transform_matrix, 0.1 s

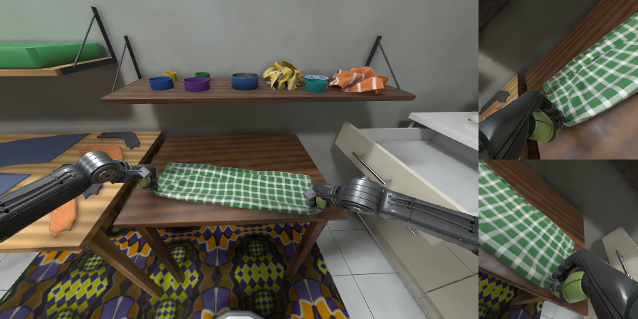R 444 -264 766, 0 0 -100, 100 -7 0, 9, tips 15 35 125, 21 57 126, 4 61 125, -13 50 122, -28 51 110. L 511 325 787, 0 0 -100, -99 11 0, 0, tips 12 -44 122, 21 -51 126, 4 -52 125, -12 -47 122, -27 -49 109. Base. Head 0 38. Camera 107 1 1244, 79 0 -62, 0 -100 0
right matrix: 0.066 0.998 0.005 0.444 0.998 -0.066 -0.004 -0.264 -0.003 0.005 -1.000 0.766; gripper: 0.009; thumb: 0.015 0.035 0.125; index: 0.021 0.057 0.126; middle: 0.004 0.061 0.125; ring: -0.013 0.050 0.122; little: -0.028 0.051 0.110
left matrix: -0.110 -0.994 0.002 0.511 -0.994 0.110 -0.003 0.325 0.002 -0.002 -1.000 0.787; gripper: 0.000; thumb: 0.012 -0.044 0.122; index: 0.021 -0.051 0.126; middle: 0.004 -0.052 0.125; ring: -0.012 -0.047 0.122; little: -0.027 -0.049 0.109
base: 0.000 0.000 0.000
head: 0.002 0.664

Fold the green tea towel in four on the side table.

right matrix: 0.067 0.998 -0.008 0.443 0.998 -0.067 -0.004 -0.264 -0.005 -0.008 -1.000 0.762; gripper: 0.001; thumb: 0.015 0.041 0.124; index: 0.021 0.057 0.125; middle: 0.004 0.056 0.125; ring: -0.013 0.048 0.122; little: -0.028 0.049 0.109
left matrix: -0.109 -0.994 0.001 0.511 -0.994 0.109 -0.002 0.325 0.002 -0.002 -1.000 0.788; thumb: 0.019 -0.070 0.108; index: 0.019 -0.033 0.118; middle: 0.005 -0.044 0.121; ring: -0.012 -0.048 0.122; little: -0.027 -0.050 0.109
head: 0.002 0.662
